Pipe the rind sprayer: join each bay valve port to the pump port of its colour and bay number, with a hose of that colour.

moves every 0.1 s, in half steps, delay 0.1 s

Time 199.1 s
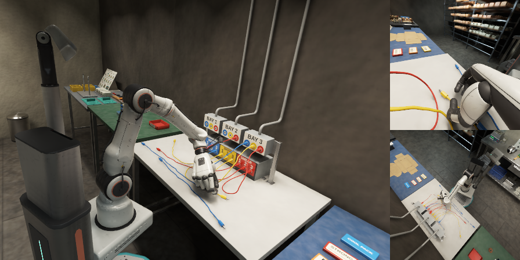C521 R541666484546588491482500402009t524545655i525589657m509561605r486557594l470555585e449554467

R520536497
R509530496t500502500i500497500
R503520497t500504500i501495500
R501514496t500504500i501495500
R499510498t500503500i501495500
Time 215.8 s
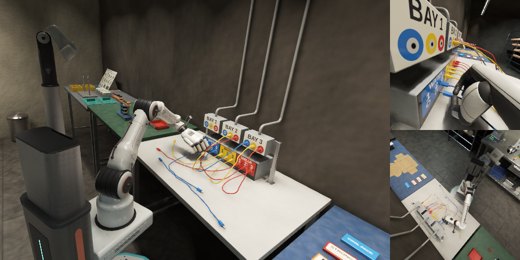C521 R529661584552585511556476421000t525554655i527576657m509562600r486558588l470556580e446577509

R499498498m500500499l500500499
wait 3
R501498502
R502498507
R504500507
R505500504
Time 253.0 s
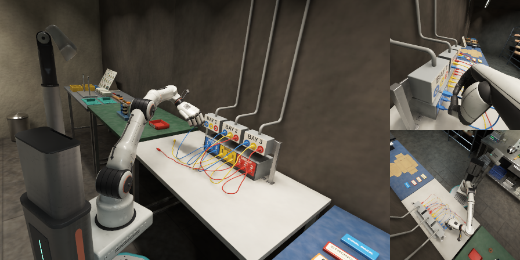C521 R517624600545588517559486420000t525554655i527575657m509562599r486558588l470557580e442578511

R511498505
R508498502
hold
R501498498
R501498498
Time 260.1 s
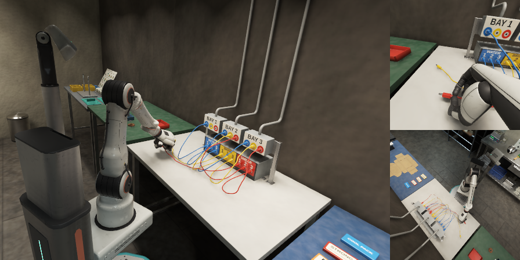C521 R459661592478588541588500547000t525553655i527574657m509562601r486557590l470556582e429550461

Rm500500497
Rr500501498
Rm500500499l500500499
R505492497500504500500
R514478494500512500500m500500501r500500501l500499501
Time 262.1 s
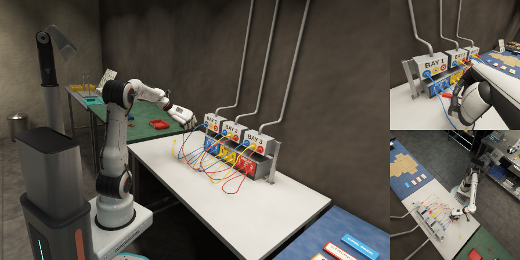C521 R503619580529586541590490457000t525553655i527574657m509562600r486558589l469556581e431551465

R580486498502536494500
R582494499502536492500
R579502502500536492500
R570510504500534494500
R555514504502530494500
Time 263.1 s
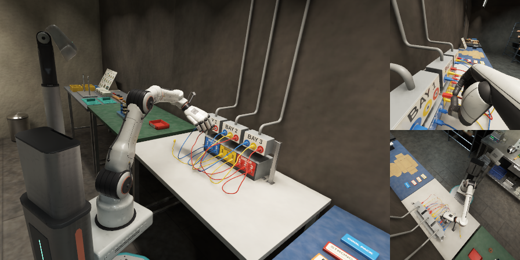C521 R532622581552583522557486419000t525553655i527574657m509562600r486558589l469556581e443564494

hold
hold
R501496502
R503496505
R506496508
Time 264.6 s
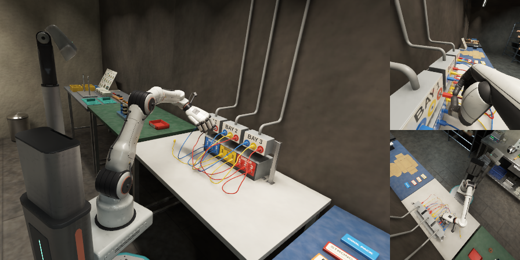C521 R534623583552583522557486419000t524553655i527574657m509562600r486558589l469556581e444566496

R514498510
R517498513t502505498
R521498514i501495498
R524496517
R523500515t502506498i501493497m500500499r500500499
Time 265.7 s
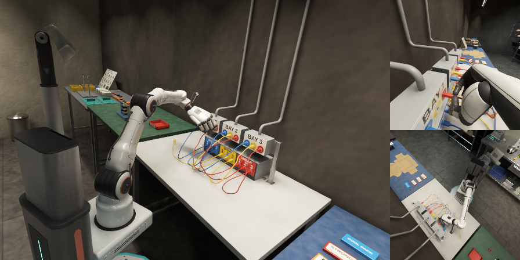C521 R537623585552583522557486419000t523554654i527575656m509562599r486558588l470557580e446568499

R506498502t501495500i499509500m500499505r500498504l500500502
R501494498499498502500t501493501i499510501m500499504r500500503l500500502
R485480496499492502500t501494502i499510502m500500503r500500503l500500502
R464470496499484504500t500498501i499504501
R437466502499480504500i499500500l501499501
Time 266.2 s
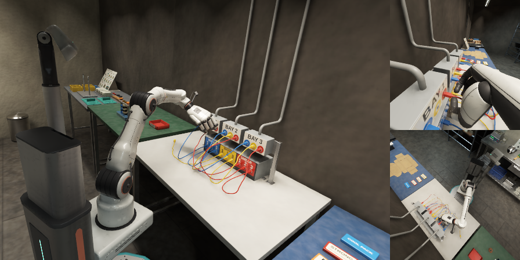C521 R533620586549583525562486423006t524547655i525587657m509561605r486557594l469557583e444564495

R417476513500476506500i500498500l501499501
R407490525500474506500
R406502531498474506500
R408516538498472506500
R412528543500470506500
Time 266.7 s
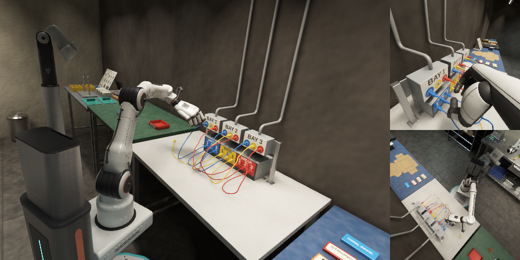C521 R508619594538585535580489441005t524548655i525586657m509561605r486557594l470556584e435559487

R422540546500468506500
R429552550500468508500
R439560553500468508500
R445566555500468508500
R453570555502468507500
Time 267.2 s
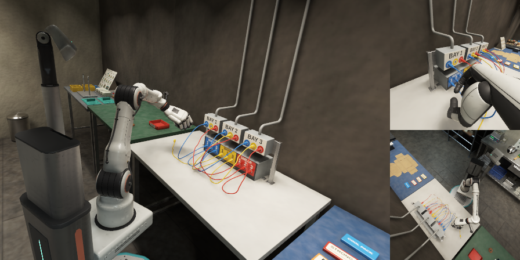C521 R488634609522588543594493466005t524548655i525585657m509561605r486557594l470556584e431559489

R459574557502470507500
R463578556500470506500
R468578553500472506500
R475574545502474507500
R481568536502478507500
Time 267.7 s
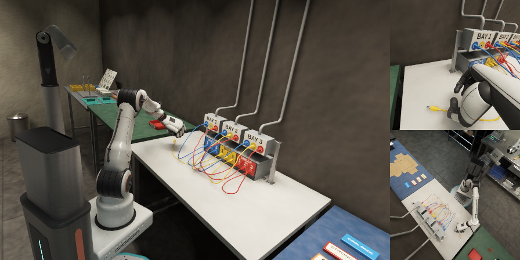C521 R477655625506589546600498492005t524548655i525585657m509561605r486557594l470556584e431564497

R491556524501482504500
R497542516501486502500
R503520505
R504504499
hold
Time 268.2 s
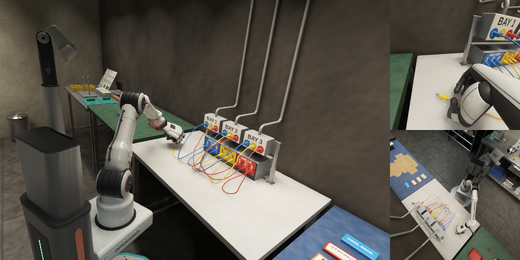C521 R475664629499589546600500502005t524548655i525585657m509561605r486557594l470556584e433567501

hold
R500512508
R497526516
R496534513
R498528506t500502500i500497500
R501520502t500505500i500495500
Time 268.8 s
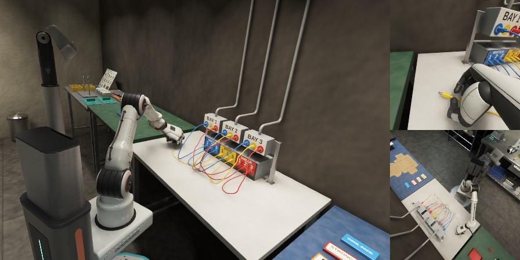C521 R475670632499589546600500502004t524548655i525585657m509561605r486557594l470556584e433571505

R502514501i500495500
Rt500503500i501495500
Rt499502500i500495500
Rt499502500i500495500
Rt499503500i500496500
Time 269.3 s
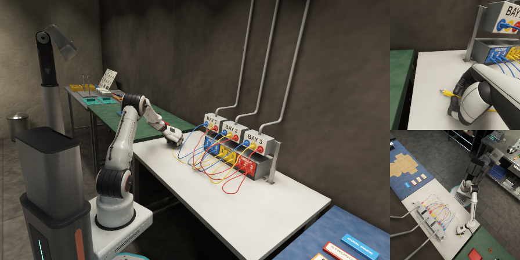C521 R475672633499588547600500502000t525553654i526578657m509561605r486557594l470556584e433571506

R501508496t499503501i500501500
R501506496t500503499i501496498m499501500r500500499l500500499
R501496496m500501497r500500497l500500498
R503484497m500500496r500500496l501500497
R504466495m500500496r500500496l501501497
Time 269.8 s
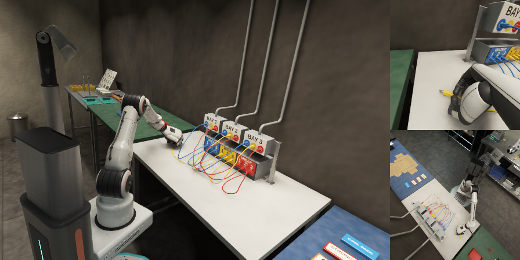C521 R475671633499589547600500502000t525554654i527576657m509562603r486557592l469556583e433571506

R507452492m500500496r500501496l501501497
R510450486m500500496r500501496l500501497
R511458484m500500496r500501497l500501497
R508474488m500500497r500501497
Rl500500498
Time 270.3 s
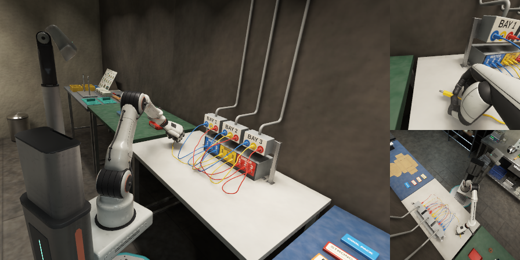C521 R477661630499588547600500502000t525554654i527576657m509562596r486558586l469558578e433567500

Rm500500498r499501498
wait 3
R501496498
hold
R499496498
hold
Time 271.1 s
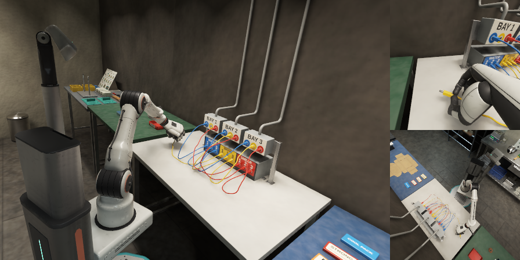C521 R477660630499588547600500502000t525554654i527576657m509562594r485559584l469557576e433567500

R501498498
hold
R496494486499502502500m500500501r500500501l501500501
R485484466499508502500m500500503r500500502l501500502
R473476442500516500500r500500502l501499502
R462474422500520500500m500500503r500500502l501499502
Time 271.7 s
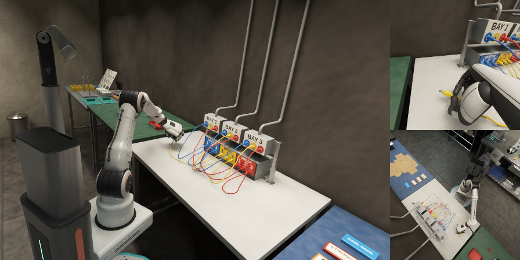C521 R474658624502588547600500496000t525554654i527576657m509562596r486559586l469557578e431563496

R455476410500522500500
R456478402498526499500m500500502r500500502l501500501
R459478398496526499500l500500501
R466476396496526501500m500500502
R474472395498526501500r500499501l500500501
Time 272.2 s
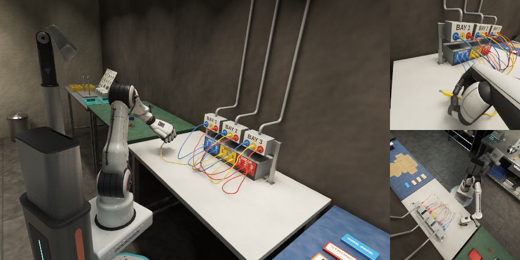C521 R463652598512588545596500473000t525554654i527576657m509562599r486558588l469556580e426555480

R484466396498528501500l501500501
R502458401496528501500
R519448407496530501500
R539442422496530501500
R560438438496528501500
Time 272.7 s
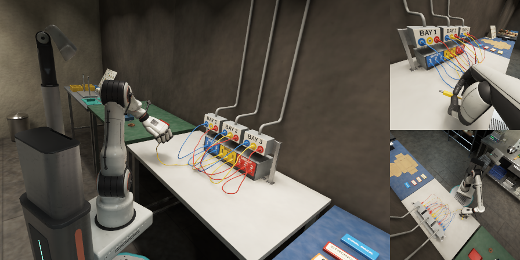C521 R465640572523589540586501449000t525554654i527576657m509562600r486558589l470556581e426550463

R576438460498526501500
R589440482498524499500
R596444501498522499500
R597454518498520499500
R599462531498518499500
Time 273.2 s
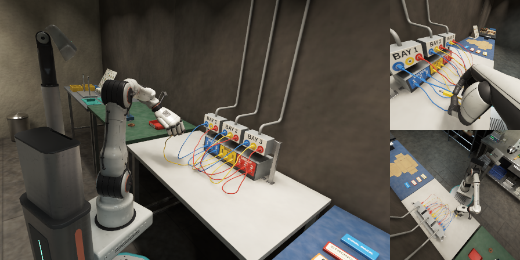C521 R488625569529590534574501433000t525554654i527576657m509562600r486558589l470556581e429551466

R598468541499514498500
R594476550499512498500
R592486556501512498500
R585496558501510496500
R574504555501508496500
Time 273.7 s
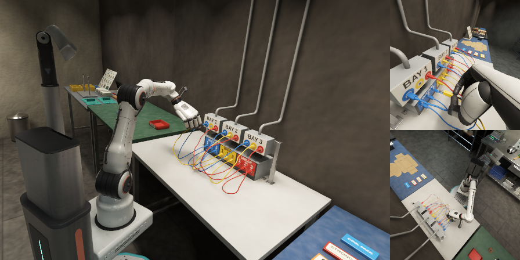C521 R514620582533590528565500424000t525554654i527576657m509562600r486558589l470556581e439559488

R556512545503508497500
R541520533503506497500
R524516519503504497500
R510506507
hold
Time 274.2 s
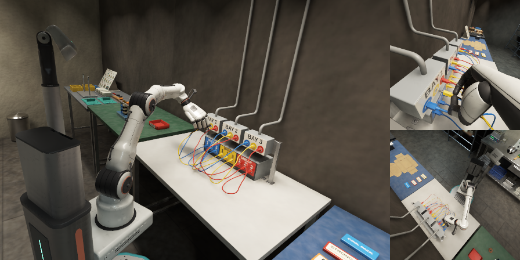C521 R524623590535590527561500421000t525554654i527576657m509562600r486558589l470556581e444567499

hold
hold
R501500502m500500499r500500499l500500499
R505500506
R508500507
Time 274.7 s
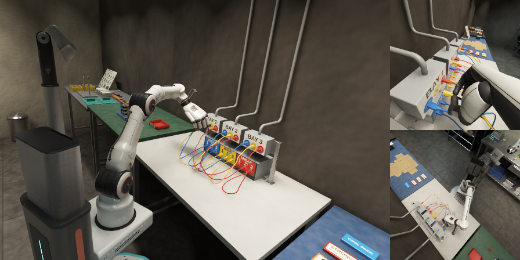C521 R524624591535589527561500421000t525554654i527576657m509562599r486558588l469556580e444568499

R513498506r500501499
hold
hold
R500498500l501500500
hold
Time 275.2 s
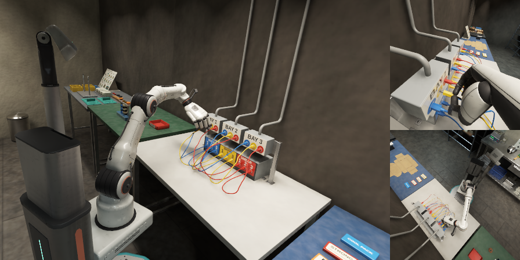C521 R526623592535589527561500421000t525554654i527576657m509562599r486558588l469556580e445569501

hold
hold
R504498501
R511496505
R516496509t500503499
R519496512
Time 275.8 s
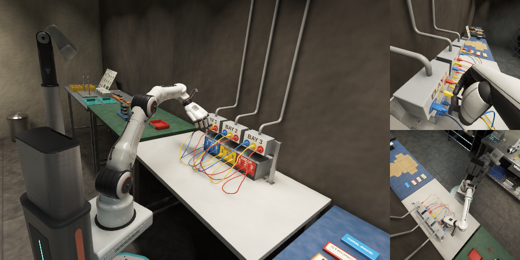C521 R527623593535590527561500421000t524554654i527576656m509562599r486558588l470556580e446571502

R523498515r500500501
R526498518i501495498
Rt502504498
R518498509i501493497
R518498509t501504498r500500499
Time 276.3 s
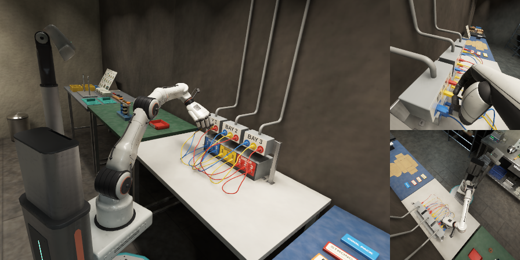C521 R529623595535590527561501421000t524556653i526577657m510562599r486558588l470556580e448573505

Rt501504498i501492496
R516498509
R513498506t501501499i501495497m499500501r500500501l500500501
R508498502498498499500t501496500i500503499m499500503r500500503l500500502
R504498501t500492501i499508500r500498504l500500502
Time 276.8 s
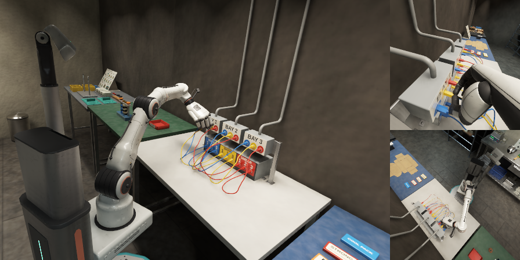C521 R529623595535590527561500421000t524555653i526578656m509562600r486558589l469556581e447572504

R501494498t501492502i499509501m500500503r500499504l500500502
R491480489t501492502i499508501m500500503l500500502
R477464479i499504501m500500503r500500502
R458450465t500499500i499500500l501499502
R446448455t500499500i500501500
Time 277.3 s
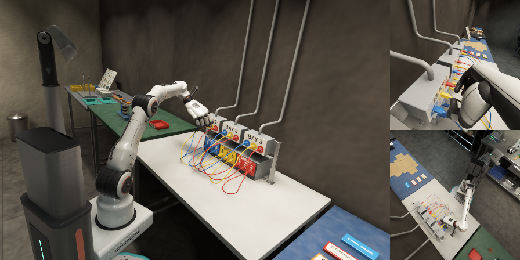C521 R524617591535590527561500421007t525546655i525587657m509562605r486557594l469556584e444568499

R438448449t499494500i499506500
R433448445t499487502i499512500
R429448444t497484506i497515506
R431450443t494486512i497514512
R431452443t497492510
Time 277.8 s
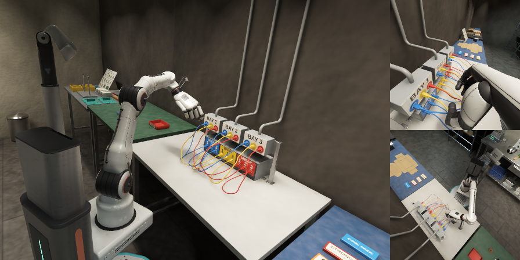C521 R506603577536589528562500421033t521529662i522605664m509562605r486557594l470555585e435557483

R433454443t497498505
R438462447t501499501
R447470451t501500499
R455480460t502499500
R467486472
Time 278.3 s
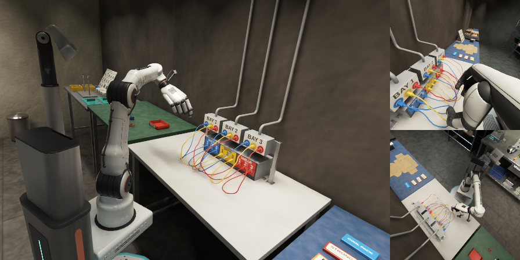C521 R490593564536589528562500421038t521526667i521608669m509562605r486557594l470555585e430551469

R482494484
hold
hold
hold
hold
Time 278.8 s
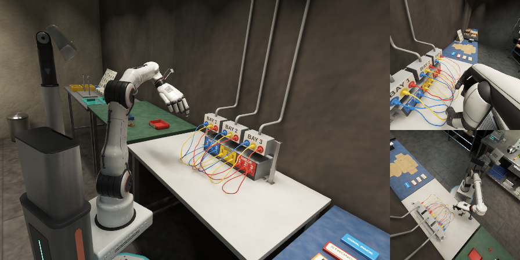C521 R488593563535590527561500421038t521525667i521608669m509562605r486557594l470555585e429551467

hold
hold
hold
hold
hold
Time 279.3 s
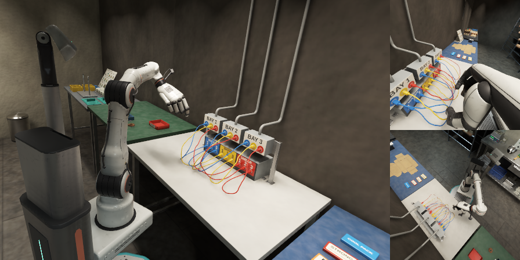C521 R488593563535590527561500421038t521525667i521608669m509562605r486557594l470555585e429551467

hold
hold
hold
hold
hold
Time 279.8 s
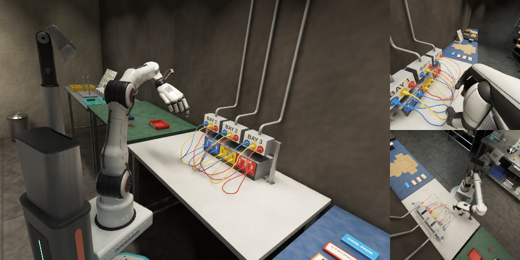C521 R488593563535590527561500421038t521525667i521608669m509562605r486557594l470555585e429551467

done
